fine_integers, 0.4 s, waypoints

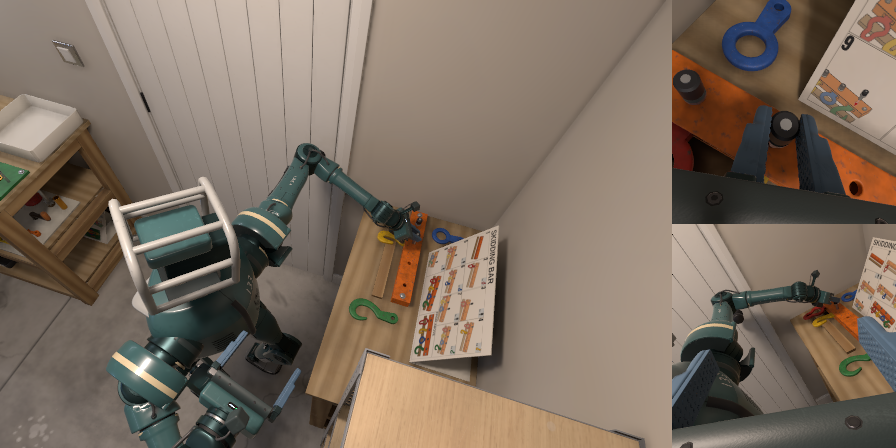R 287 -80 1345, -1 98 -20, 98 -3 -18, 110. L 417 608 942, 62 38 -68, 52 -85 0, 21. Base. Camera 440 -205 2063, -22 52 -83, 87 48 7
28705,-8048,134492,-14437,-12157,-9749,11000,41688,60753,94204,-25965,-7335,-11223,2076,0,0,0

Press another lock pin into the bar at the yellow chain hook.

28701,-8050,134530,-14433,-12158,-9748,11000,41634,60676,92876,-25996,-7342,-11206,0,-52,-22,-2
